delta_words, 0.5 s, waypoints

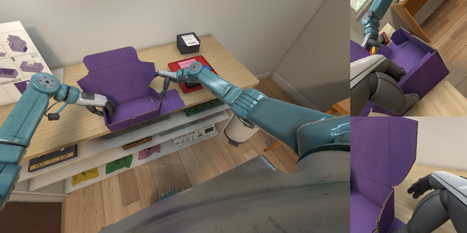R -103 503 479, -64 67 -38, -64 -19 74, 91, tips 16 -6 124, 21 100 125, 4 99 125. L -297 499 328, 3 100 2, -94 4 -33, 3, tips 16 -39 123, 23 -57 125, 4 -57 124. Base. Camera 529, 0 84 53, 100 0 0

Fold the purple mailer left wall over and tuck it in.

R right 10 down 8 near 25 ccw 1 tipleft 1 open 1t498500500i500500500m500500500 L down 1 tipaway 0 close 3t499478490i497516493m501506497
